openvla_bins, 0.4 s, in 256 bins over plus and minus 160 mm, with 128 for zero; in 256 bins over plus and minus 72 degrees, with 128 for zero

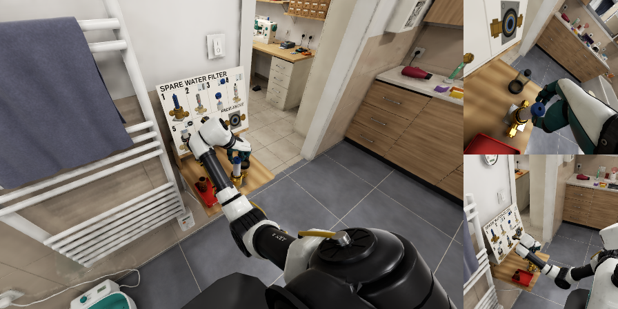R 23 18 748, -2 72 69, 83 -38 42, 28, tips 14 24 125, 24 67 125, 6 67 125, -10 41 58, -22 42 52. Base. Head -35 43. Camera 684, 1 -72 -69

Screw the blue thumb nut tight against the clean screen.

128 128 128 128 77 80 111 128 124 128 128 132 128 128 133 128 128 127 133 128 126 131 128 128 128 128 128
